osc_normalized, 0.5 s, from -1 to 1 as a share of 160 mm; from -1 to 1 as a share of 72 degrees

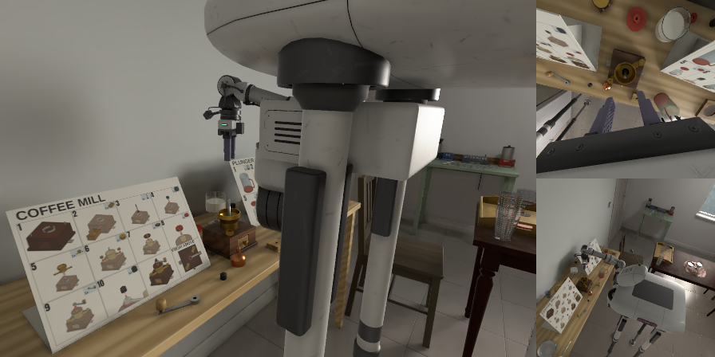R 658 -262 327, 0 1 -100, 48 -88 -1, 39. Base. Camera -17 412 490, 59 -77 -24, -79 -61 3

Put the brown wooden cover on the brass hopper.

[-0.004, 0.007, 0.015, -0.003, -0.001, 0.017, 0.29, 0.000, -0.003, 0.000]
